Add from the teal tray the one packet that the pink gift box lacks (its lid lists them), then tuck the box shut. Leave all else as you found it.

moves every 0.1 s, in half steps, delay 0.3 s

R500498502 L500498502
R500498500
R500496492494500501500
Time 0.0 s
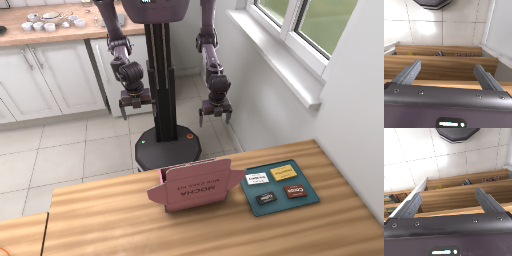C547 R445675430500600500598500518110e415639512 L525690436500600500598500518110e516639526

R499490477488498499500
R499482461482496500500
R500472445473494500500
R503464431467492499500
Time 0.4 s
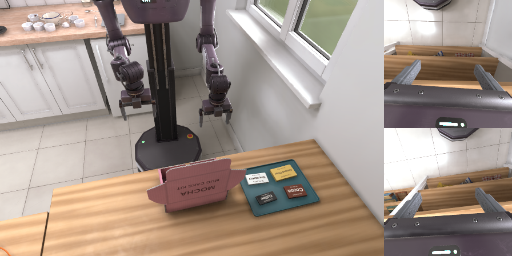C547 R445675429500600497598501518110e414639512 L525690436500600500598500518110e516639526

R507454424462490498500
R512444421458488495500e454492449
R518436420457484492500e451488444
R523430425457478492500e440482439
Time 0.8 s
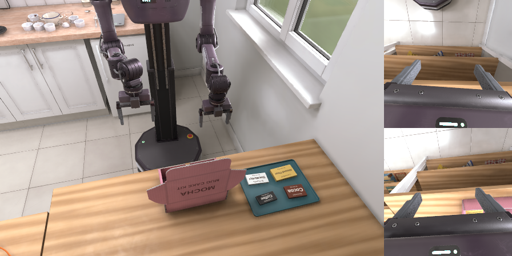C547 R446668415501597476597505522110e407639506 L525690436500600500598500518110e516639526

R525426434459474493500e432472436
R526426446463470492500e428462435
R525432462469468491500e424454436
R519438478475464492500e421446441
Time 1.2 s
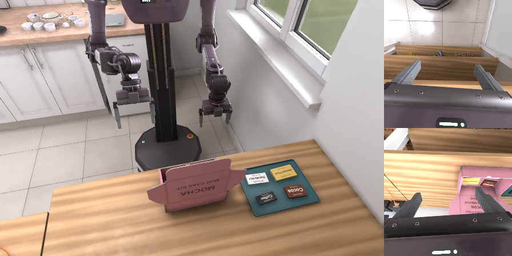C547 R450654398511584447594510534110e395636494 L525690436500600500598500518110e516639526

R510444490480462496500e420436447
R499450504486464499500e420428454
R489456514491464504500e423422460
R479462522494464507500e426418471
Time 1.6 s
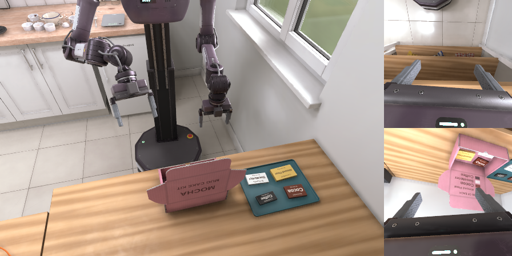C547 R455639389530569435583515554110e378626480 L525690436500600500598500518110e516639526

R467470528500468508500e430414482
R453480535506474510500e436414494
R444486541510478510500e439418505
R439492544514482511500e446422511
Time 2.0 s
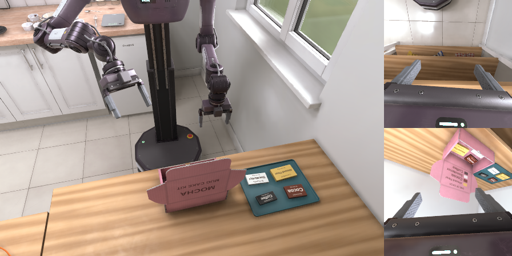C547 R452631392545567441565521573110e361609472 L525690436500600500598500518110e516639526

R433494544518486510500e453426518
R432494546519492508500e462434524
R434494547519496508500e467442528
R439494546519498506500e473450529
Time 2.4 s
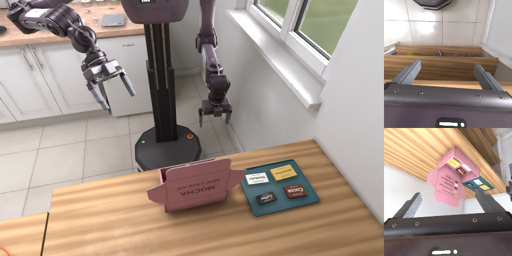C547 R440629400547574452552520583110e346590473 L525690436500600500598500518110e516639526

R445492543517500506500e477462530
R452494541516500503500e484468525
R462494534514502503500e487472522
R471494528512502503500
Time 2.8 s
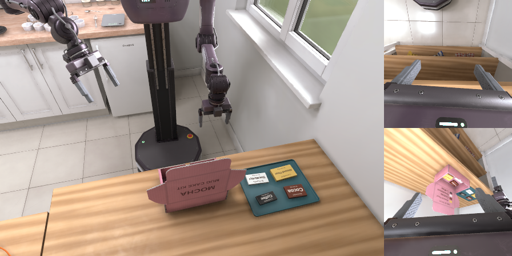C547 R424627411544583467548509587110e338576481 L525690436500600500598500518110e516639526

R481494520508502502500
R489496514504502501500
hold
hold
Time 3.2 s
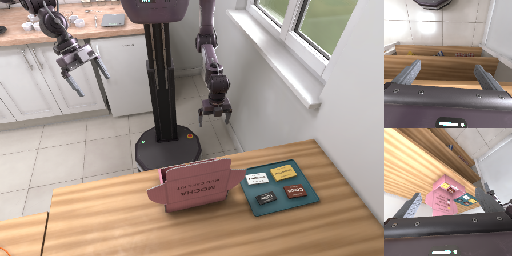C547 R415626417542587475549501587110e334570487 L525690436500600500598500518110e516639526

hold
hold
hold
R503498505
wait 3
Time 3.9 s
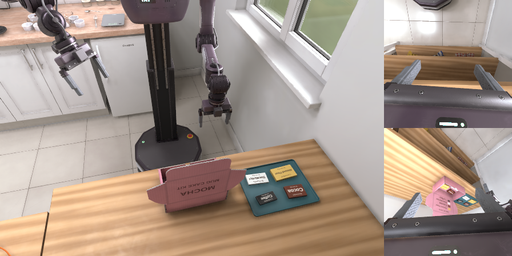C547 R414626418542587476550500587110e334569488 L525690436500600500598500518110e516639526

L501496496498502500500
L503488478493506496500
L503474451484514490500
L501460424475522484500
L496442401465528482500
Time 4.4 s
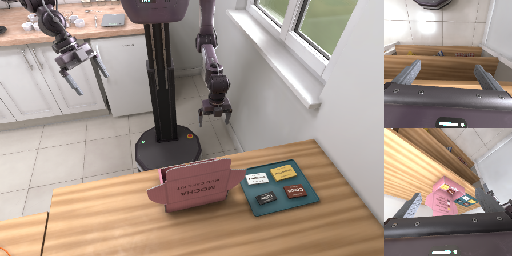C547 R414626419542587475550500587110e334569488 L525690435500600499599500517110e516639526

L485424384460536479500
L470410377456544476500e554478442
L455400379454552477500e563470438
L440398390454560477500e565462437
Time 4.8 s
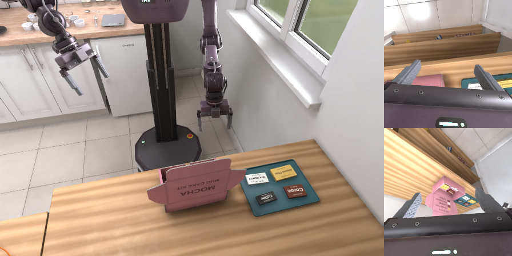C547 R414626418542587475550500587110e334569488 L524681419509598480600491502110e522638520

L428406410458564478500e568452435
R501496504 L424422436467568480500e571442438
L432446466478568481500e572434442
L451474497490566479500e571426450
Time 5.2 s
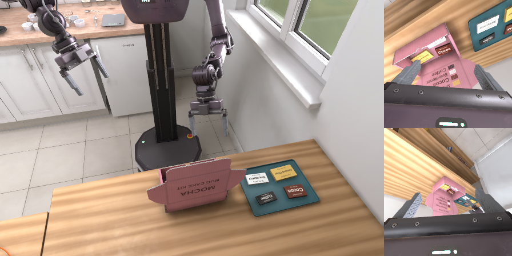C547 R414626418542587476550500587110e334569488 L514660392512583445590468471110e535631507

L481500522504560480500e569420458
L513520542517550481500e565418467
L547532558527540481500e559418476
L573534569535530483500e553420485
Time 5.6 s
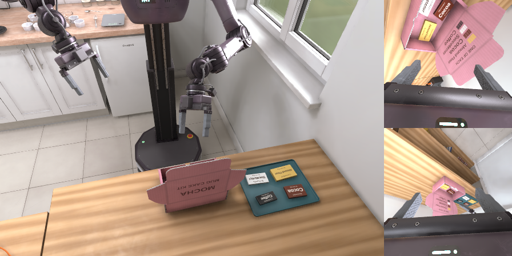C547 R414626418542587476550500587110e334568489 L499648383491571430560448439110e552617495

L590528575538518486500e545426492
L600522578538508488500e539434499
L598514577535502489500e532442503
L587506571533498491500e524450503
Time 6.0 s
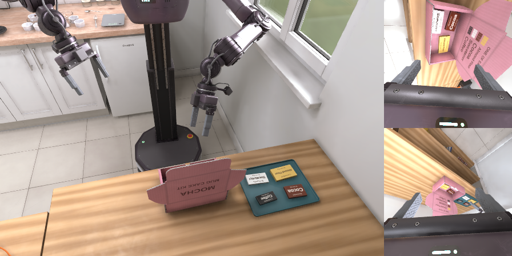C547 R414626418542587475550500587110e334568489 L505653392483582445533452418110e565600490

L571500559526496492500e516460502
L553498547520496494500e508476500
L532498530513496497500e504484499
L513500513e499494496
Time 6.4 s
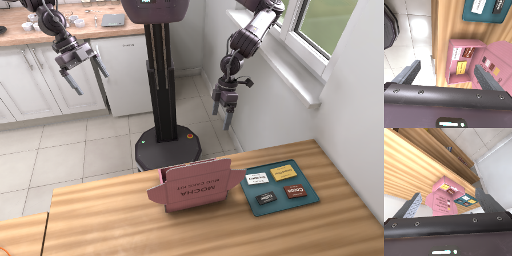C547 R415626419542587475550500587110e334568489 L528658409489596473525476406110e574587492

L503498505
hold
hold
hold
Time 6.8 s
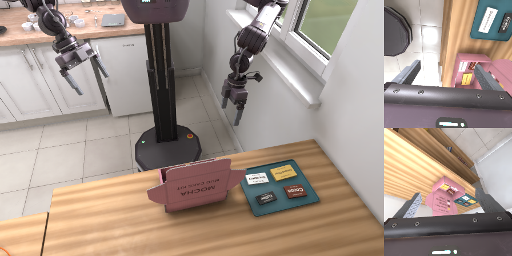C547 R415626419542587475550500587110e334568489 L536658416492598482527485405110e576582493

hold
hold
L501498504
hold
L501498504
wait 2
B501500500
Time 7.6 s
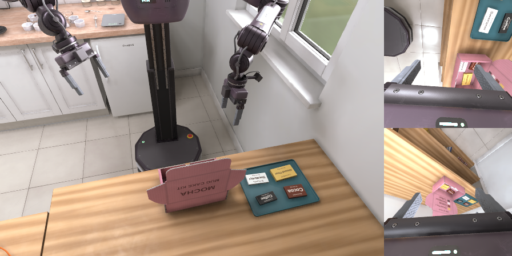C547 R415626419542587475550500587110e334568489 L536658416492598482527485405110e576583493

B506503501
B515507503
B524510505
R510502494502500500500 B531514507
B537517509
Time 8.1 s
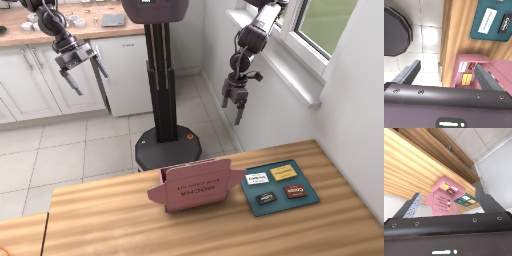C547 R415626418542587475550501587110e334568488 L536657416493598482527485405110e576583492

B542519509
B544519510
B543519510
B541518509
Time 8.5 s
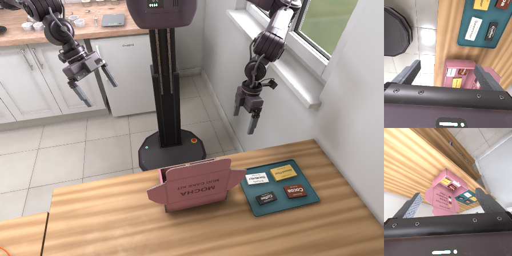C547 R426626405543587477548500588110e344569472 L547658405493598482529485405110e585583483

B537517508
B532514507
B525511506
B517508504
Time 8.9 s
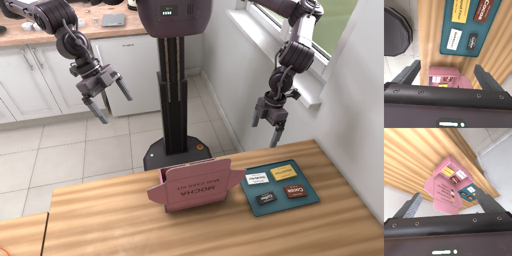C547 R444626385543588478545500589110e357569452 L565658389493598482532485406110e599583470

B508504501
hold
hold
hold
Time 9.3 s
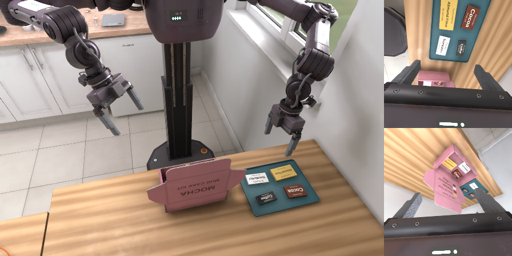C547 R453626375543588479544500590110e366568440 L574658381493598482533485407110e608583462

hold
hold
hold
hold
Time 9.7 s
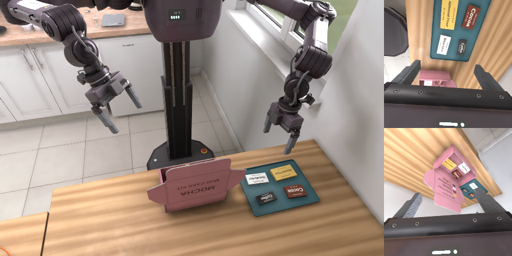C547 R451626377544587479544500590110e366568440 L572657383494598482533485407110e608583461

hold
hold
hold
R500504502 L500504502
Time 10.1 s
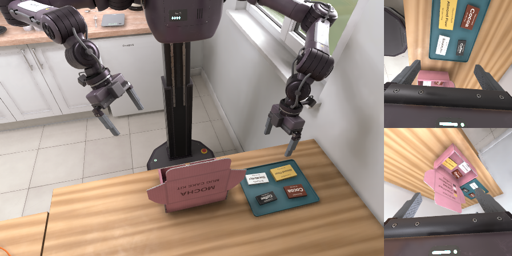C547 R453626375544588479544500590110e367569440 L573658381493598482533485407110e608583461

R502516500e504522493 L500516500e497516495
R502528500e504536493 L502528500e497532495
R502540502e503544495 L502540502e497540495
R499548504e503544497 L499548504e497544495
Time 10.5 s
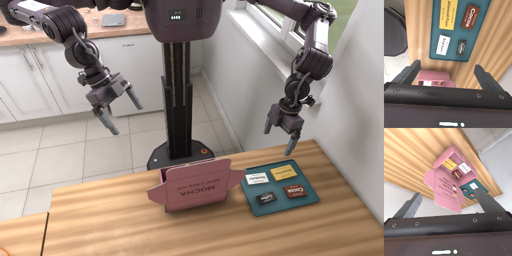C547 R452626376544587479544500590110e367569440 L573658382494598482533485407110e608583461

R499548504e503546497 L499546504e497546495
R500542502e503548495 L501542504e497544495
R500540502e503546495 L502540502e497542495
R501538504e503544495 L502538502e497542495
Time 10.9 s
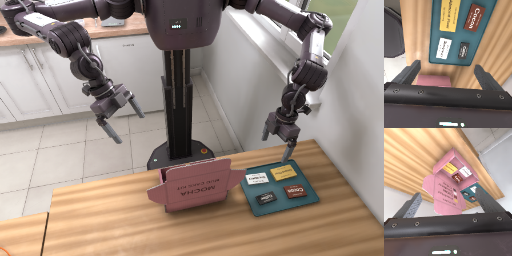C547 R452637376544588479544500590110e367577440 L573669382493598482533485407110e608591461

R502536502e503544495 L500536502e497540495
R500536502e503542495 L500536502e497538495
R500534502e503540495 L500536502e497538495
R499534504e503540495 L502536502e497538495
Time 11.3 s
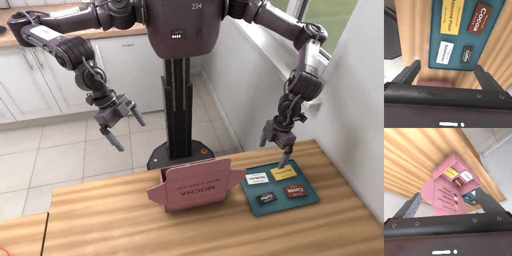C547 R452646376544588479544500590110e367586440 L573678382493598482533485407110e608600461

R501534504e503542495 L502534502e499538496
R502534502e504544493 L500534502e499538496
R500528502e504546493 L500528502e499538496
R500516502e503532495 L501516504e498528498
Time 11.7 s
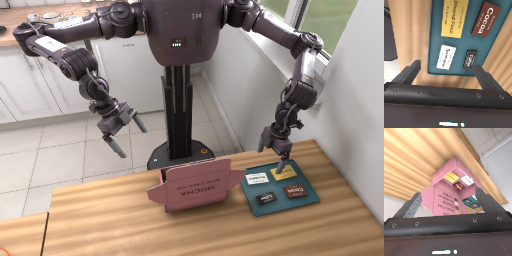C547 R452654376544588479544500590110e367594440 L573686382493598482533485407110e608609461

Le498508498
L500498502
hold
hold
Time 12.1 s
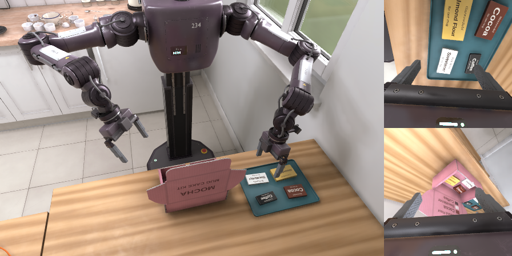C547 R452659375544587479544500590110e367603440 L573691382494598482533485407110e608616461

hold
L499500487503500505460e490494479
L495498468504502509460e481480459
L493496441507504514460e462470432
L493498423513504517500e436464410
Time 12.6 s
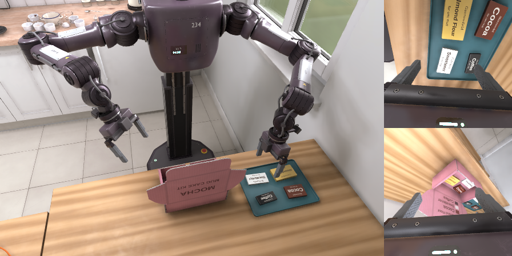C547 R452659376544587479544500590110e367602440 L573691382494598482533485407110e608616461

L493512423511502515460e422470409
L495526431506500512465e414482415
L500532447503500507500e413494431
L501530467e427510449
